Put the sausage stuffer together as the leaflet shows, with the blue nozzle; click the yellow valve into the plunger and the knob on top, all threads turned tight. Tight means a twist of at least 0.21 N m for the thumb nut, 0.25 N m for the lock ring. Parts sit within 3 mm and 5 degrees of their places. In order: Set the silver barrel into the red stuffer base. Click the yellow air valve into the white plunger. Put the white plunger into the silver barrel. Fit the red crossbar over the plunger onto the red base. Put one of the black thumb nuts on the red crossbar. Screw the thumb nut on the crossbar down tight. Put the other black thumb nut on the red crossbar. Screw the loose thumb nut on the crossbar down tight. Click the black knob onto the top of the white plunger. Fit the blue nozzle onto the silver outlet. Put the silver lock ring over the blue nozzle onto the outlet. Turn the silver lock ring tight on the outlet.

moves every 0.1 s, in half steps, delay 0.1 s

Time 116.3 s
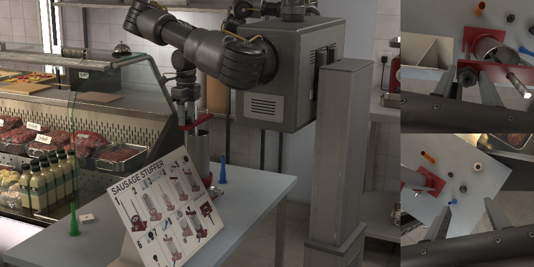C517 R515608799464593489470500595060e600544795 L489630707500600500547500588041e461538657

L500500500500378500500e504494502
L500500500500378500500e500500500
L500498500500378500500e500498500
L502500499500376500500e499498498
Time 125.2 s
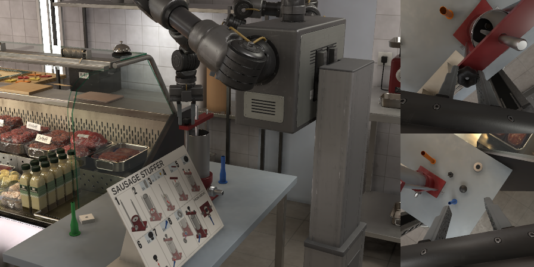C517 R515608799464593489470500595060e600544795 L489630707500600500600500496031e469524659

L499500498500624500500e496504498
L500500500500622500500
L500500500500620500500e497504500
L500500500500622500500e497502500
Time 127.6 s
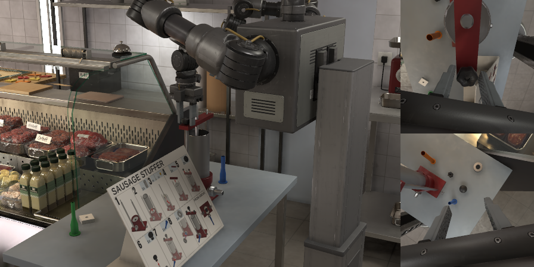C517 R515608799464593489470500595060e600544795 L489630707500600500578500437041e464531658

L500500500500378500500
L499500498500380500500
L500500500500378500500
L500500500500378500500e497508500
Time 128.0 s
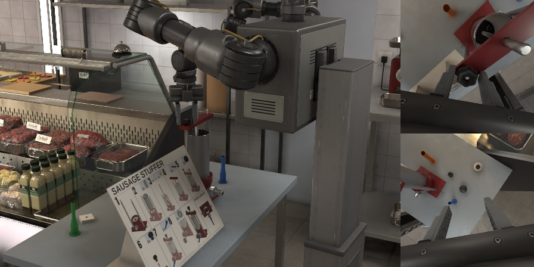C517 R515608799464593489470500595060e600544795 L489630707500600500599500515041e461536658

L502500499500378500500e501500502
L502500499500378500500e501500502
L502500499500378500500e501500502
L500500500500378500500
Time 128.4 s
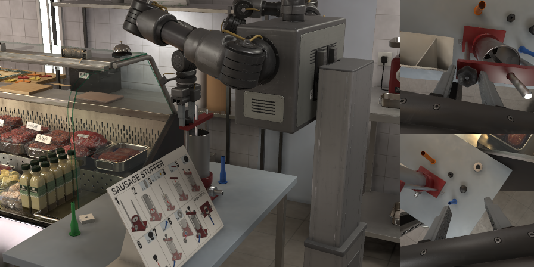C517 R515608799464593489470500595060e600544795 L489630707500600500547500588041e461538658

L500500500500378500500e503494500
L499500498500378500500
L499498498500378500500e503494500
L502500499500378500500e500500500
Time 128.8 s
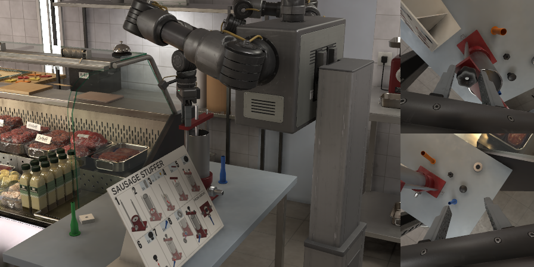C517 R515608799464593489470500595060e600544795 L489630707500600500477500597041e461538658

L500500500500378500500e500500500
L500500500500380500500e500498500
L500500500502388499500
L500500500500406500460
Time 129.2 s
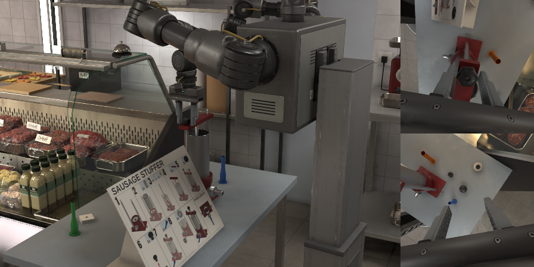C517 R515608799464593489470500595060e600544795 L489630707499600500408499539041e461538658

L500500497499446498460e496508498
L499498498500488500460
L500500500500536500469
L500500500500572500500
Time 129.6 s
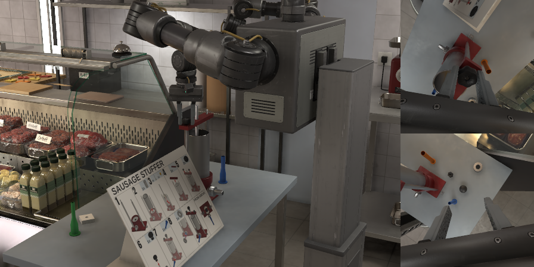C517 R515608799464593489470500595060e600544795 L489630707500600500401500511030e460539658

L500500500500600500500
L500500500500614500500e511472501
L500500500500620500500
L500500500500622500500
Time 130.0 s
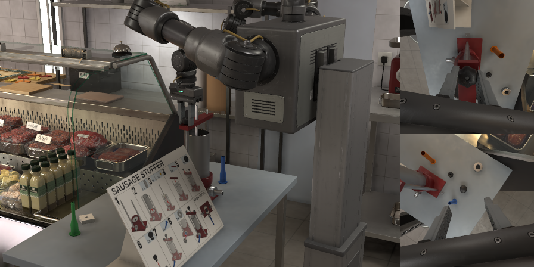C517 R515608799464593489470500595060e600544795 L489630707500600500423500564030e462536658

L500500500500620500500e515470503
L499500498500620500500
L499500498500620500500
L499500498500622500500
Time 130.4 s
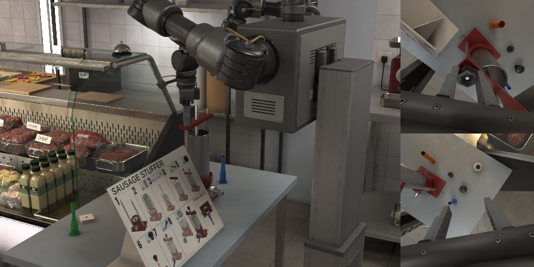C517 R515608799464593489470500595060e600544795 L489630707500600500505500600030e465530658

L500500500501622502500e522470505
L500500500501622502500
L500500500500622500500e513486503
L500500500500622500500
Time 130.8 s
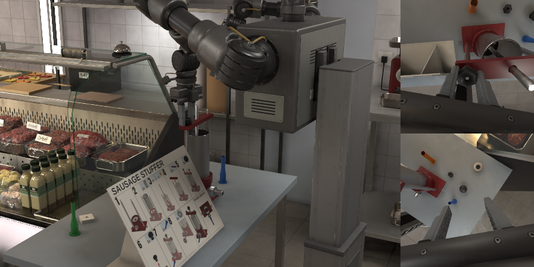C517 R515608799464593489470500595060e600544795 L489630707500600500577500564030e469525659

L500500500500622500500e499500498
L500500500500620500500
L500500500500620500500e496502498
L500500500500618500500
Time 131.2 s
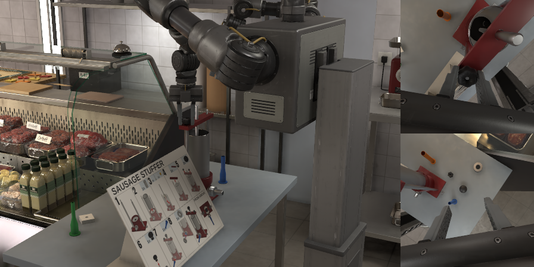C517 R515608799464593489470500595060e600544795 L489630707500600500599500486030e470524660

L500500500500612500500e493506498
L500500500500598500500
L500500500500576500500
L500500500500560500500e503496500
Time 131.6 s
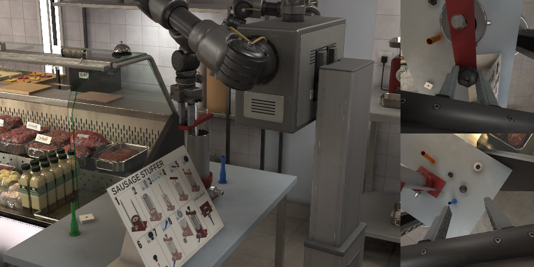C517 R515608799464593489470500595060e600544795 L489630707500600500571500429030e469524659

L500500500500550500500e492508496
L500500500500546500500
L500500500500544500500
L500500500500546500500
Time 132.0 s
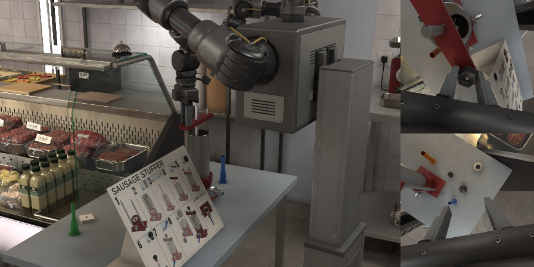C517 R515608799464593489470500595060e600544795 L489630707500600500536500407030e469524659

L500500500500546500500
L500500500500544500500e496502498
L500500500500500500500e500500500
hold
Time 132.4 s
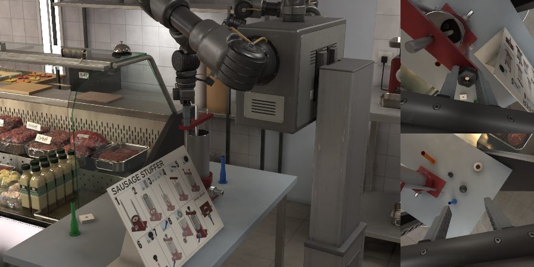C517 R515608799464593489470500595060e600544795 L489630707500600500510500400029e470523660

hold
hold
hold
hold
L500500500500504500500
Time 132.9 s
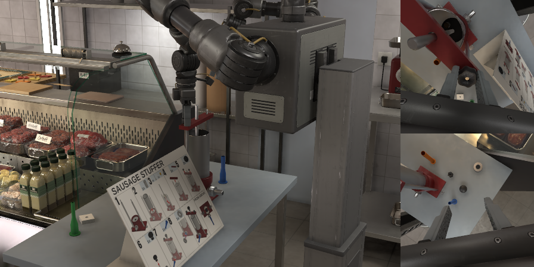C517 R515608799464593489470500595060e600544795 L489630707500600500517500401029e470523660

L500500500500510500500e493508498
L500500500500516500500e490512498
L500500500500516500500
L500500500500512500500
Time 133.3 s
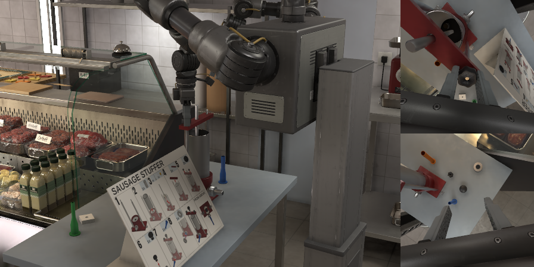C517 R515608799464593489470500595060e600544795 L489630707500600500512500401029e469524659

hold
hold
hold
L500500500500504500512
hold
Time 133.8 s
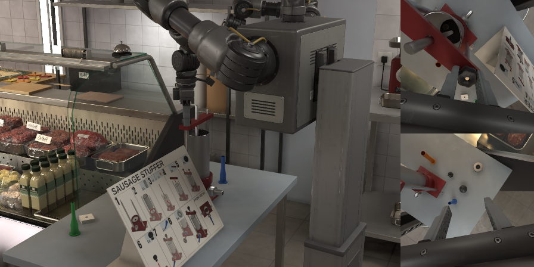C517 R515608799464593489470500595060e600544795 L489630707500600500509500400029e469525659

hold
hold
R497504497 L500496500500498500500
R495512494 L499486498500494500500
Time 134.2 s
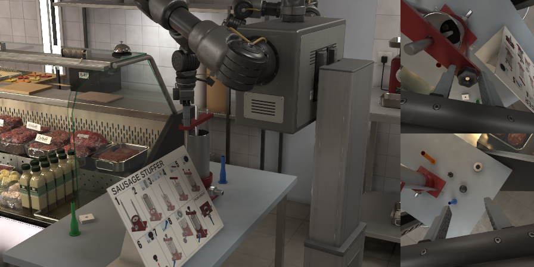C517 R515608799464593489470500595060e600544795 L489630707500600500507500400041e469524659

R489528486500504497500 L495474494502492499500
R480548478501506494500 L487464487502490499500
R471572467502510490500 L474458475503486497518
R463594458503512487500 L459454459505478496500
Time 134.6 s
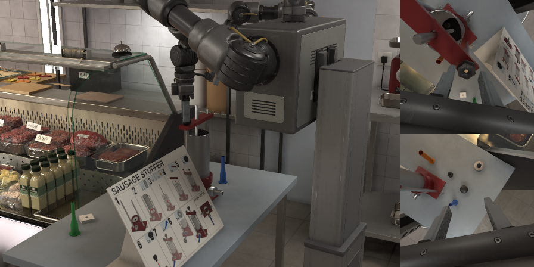C517 R512615796466594490473500596060e597546795 L488625706500600501514501401041e468522657

R457606453501516486500 L442460444506470495500
R454612450500516484500 L427470428508462494500
R453614448501516486500e403542486 L416480419508456491500
R454616447501516486500 L411486412510452490500
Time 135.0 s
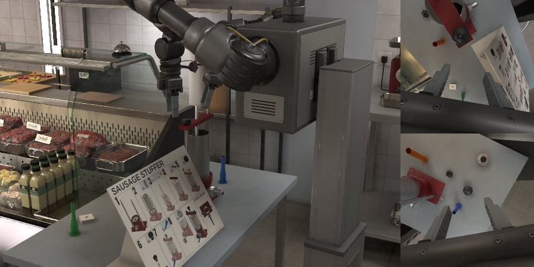C517 R504637787475597494483502598060e582553795 L476618694503600506535505406059e458516642

R456616448501516486500 L410490411511450491500
R456614448501516486500 L410490411509452492500
R456614448503516485500 L411488412509452492500
R457614450503516485500 L410488414509452492500
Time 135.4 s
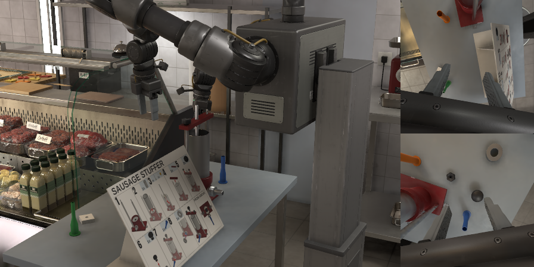C517 R495659777484599497494502600060e563564790 L458615677506599515564508423059e444518615

R457614450501516486500 L410488414509452492500e480514367
R457610450503516487500 L410488414509452492500e491514374
R462602453503514487500 L408488412509450492500e495524373
R469584461502512490500 L410490414509452492500e497540376
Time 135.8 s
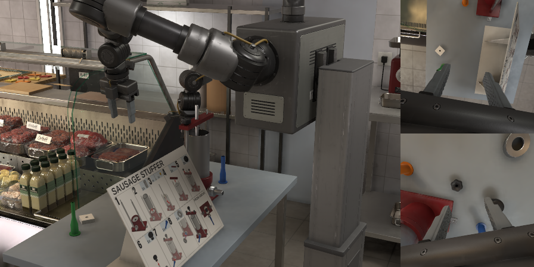C517 R486682767495600499505501600060e543579778 L440613660505597523586508449059e440521589

R475560472502508493500 L410490414509452492500
R484542480502506496500 L408488412509452492500
R492522491 L411486415509452492500
R497510497 L412488417509452492500
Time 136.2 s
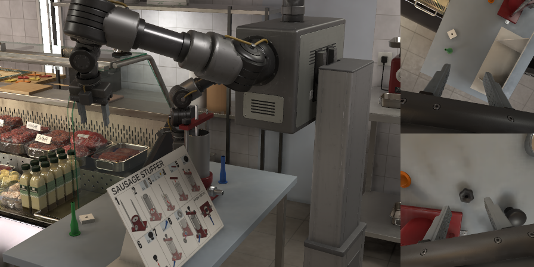C517 R482694762500600500511500599060e533589765 L422611642501595531598505480059e440528566

R498500501500500500500 L422490426508458494500e514536437
R501500502 L435492439506466495500
L451494455505474496500
L469496471503482497500
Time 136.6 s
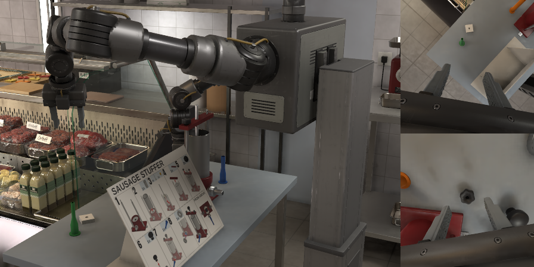C517 R481694761500600500511500599060e532590764 L407609628497593536600501508059e443535553

L483496485
L495498494
hold
hold
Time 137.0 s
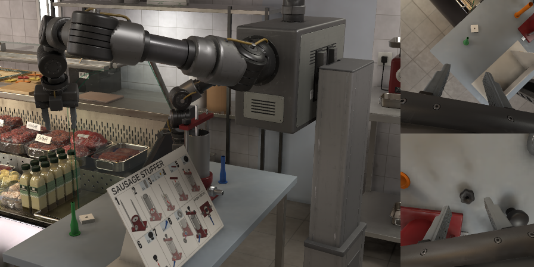C517 R482694762500600500511500599060e532590764 L404609625495593537599500513059e444536550

hold
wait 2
L503500503
hold
hold
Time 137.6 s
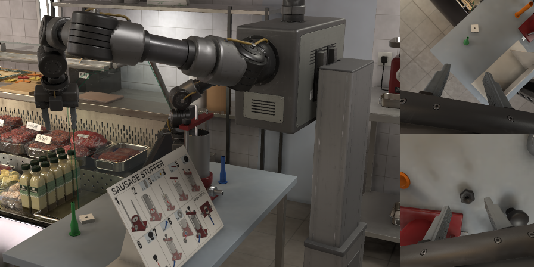C517 R482694761500600500511500599060e532590764 L404609625495593537599500513059e444536550

hold
R500504500
R500510500
R502520499
R500528497
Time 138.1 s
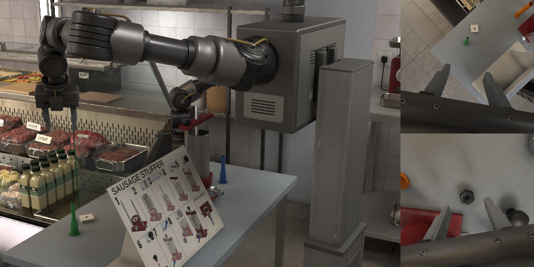C517 R481695762500600500511500599060e532590764 L404609625495593537599500513059e444536550

R500538497499500498500
R500544500
R501542502
R500536500
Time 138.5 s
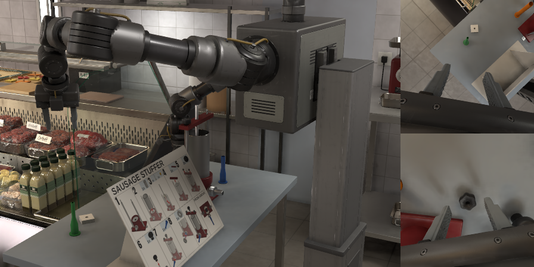C517 R482702761501600500511500599060e530595759 L404609625495593537599500513059e444536550

R500526500
R500516500
hold
hold
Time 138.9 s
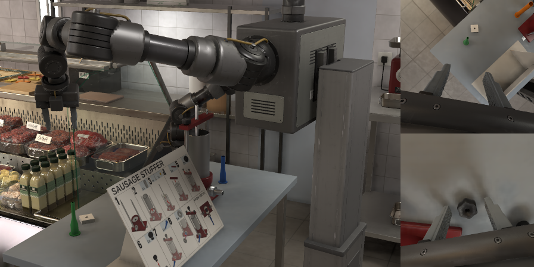C517 R482707761501600500511500599060e529600755 L404609625495593537599500513059e444536550

R500500500500502500500
R500500500500502500460
R502500499500500500460
R500500500500500500460
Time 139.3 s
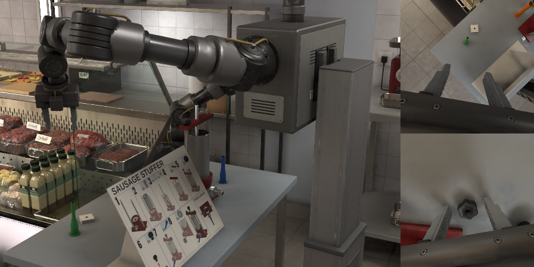C517 R481708761501600500511500599060e529600754 L404609625495593537599500513059e444536550

R501500502500500500460
hold
hold
R500494500
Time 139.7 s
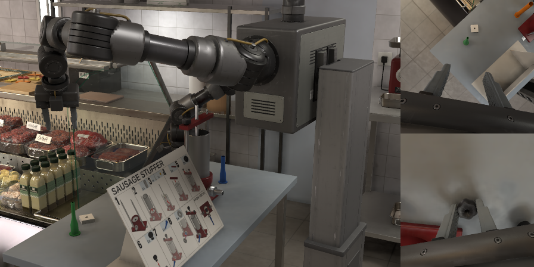C517 R482708761501600500511500599032e529600754 L404609625495593537599500513059e444536550

R500484500
R500470500
R500454500
R501448502
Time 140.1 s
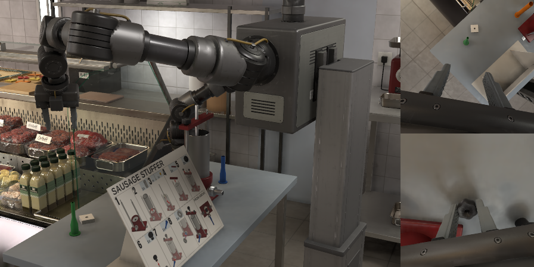C517 R482704761501600500511500599032e530598757 L404609625495593537599500513059e444536550

R500456500
R502474499 L500498500500498500500
hold
hold
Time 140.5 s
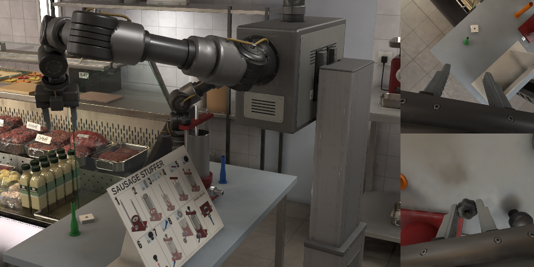C517 R482697761501600500511500599032e531592762 L404609625495593537599500514059e444536550

hold
R500490500500494500500
R501476502500488500500
R501452502500478500500
R502432499500466500500
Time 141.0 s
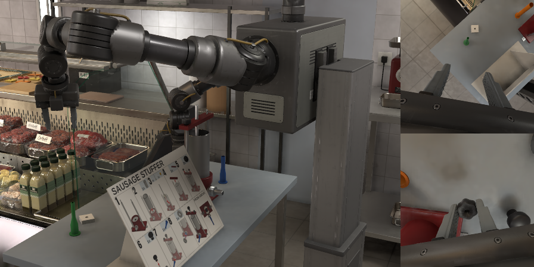C517 R482696761501600500509500600032e531590763 L404609625495593537599500514059e444536550

R500406500500454500500 L502500499
R500388500500444500500
R500374500500438500500
R502368499499436498500
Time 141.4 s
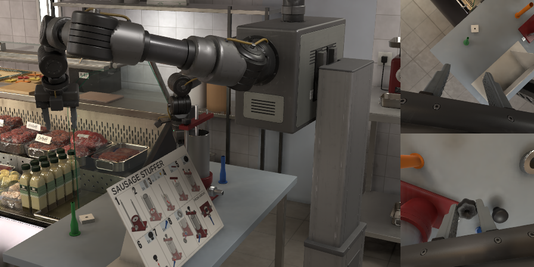C517 R482681761500600500484500599032e533577770 L404609625495593537599500514059e444536550

R503368500499436498500
R500366500499434498500
R500368500499434498500e510396502
R500366500499434498500e513392497
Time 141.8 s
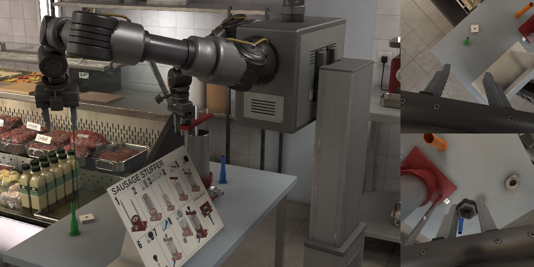C517 R482652761500600500439500579032e535557774 L404609625495593537599500514059e444536550

R500366500500434500500
R502368499500434500500
R509376492500434500500e522398482
R521392485499436498500e525402480
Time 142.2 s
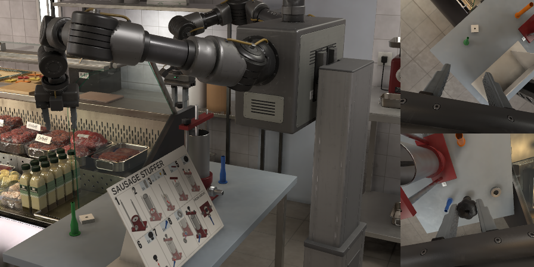C517 R482629761500600500413499549032e539536773 L404609625495593537599500514059e444536550

R540414473499436498500e538418490
R557440462499436498500e545440502
R573470451500434500500
R580498446500436500500
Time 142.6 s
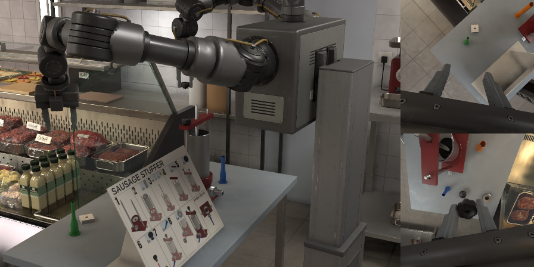C517 R489608756500600500400500501032e546520771 L404609625495593537599500514059e444536550

R575530450500438500500
R558550458499446498500
R537564473499456498500e495540519
R517562486499468498500e488546517
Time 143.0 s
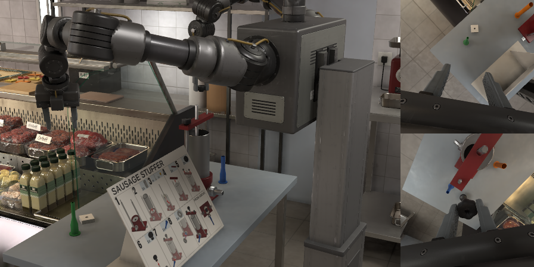C517 R503611747500600501408500460032e552519775 L405608625495593537599500514059e444536550

R506552495500480500500e489538512
R502534499
R502516499500498500500
hold
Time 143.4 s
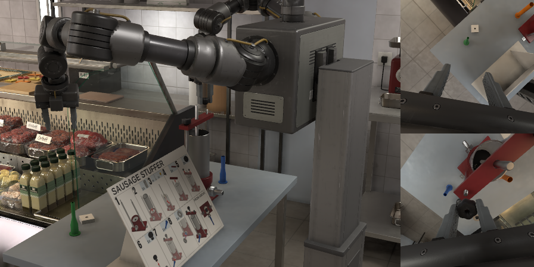C517 R505622745500600500416500446032e550526777 L404609625495593537599500514059e444536550

hold
hold
hold
R500500500
